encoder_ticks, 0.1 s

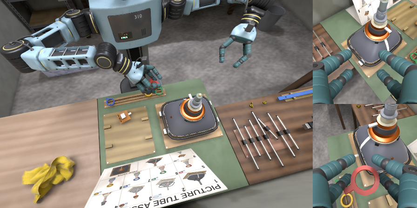R joints 104 46 -91 122 -85 43 -80, 439 31 225, 27 71 -65, 93 -36 0, 23, tips 19 -21 129, 19 18 128, -19 29 131, -19 -29 131. L joints 79 94 -54 113 -63 70 -112, 462 331 284, 52 -48 -70, -68 -73 -1, 40, tips 19 28 131, 19 -28 131, -19 -28 131, -19 29 131. Torso joints 564. Base. Camera 769 -53 723, -43 11 -90, 27 96 -2
3228,2572,1008,3431,1081,2540,1138,23,19,-21,129,19,18,128,-19,29,131,-19,-29,131,2945,3122,1435,3334,1335,2845,775,40,19,28,131,19,-28,131,-19,-28,131,-19,29,131,564,0,0,2048

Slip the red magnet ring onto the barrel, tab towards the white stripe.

3270,2433,1044,3273,1110,2586,1166,23,19,-22,129,19,17,128,-19,17,128,-19,-17,128,2945,3122,1435,3333,1336,2844,774,40,19,29,131,19,-28,131,-19,-28,131,-19,29,131,564,0,0,2048
